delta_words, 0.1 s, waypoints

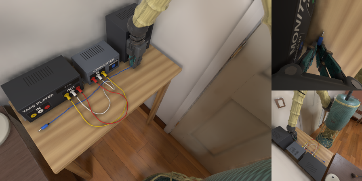R 57 660 592, 3 100 3, 72 0 -69, 10. Camera 679, 8 84 54, 100 -9 0

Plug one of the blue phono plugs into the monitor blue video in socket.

R right 6 up 33 near 6 tipaway 2 ccw 4 tipleft 2 close 10
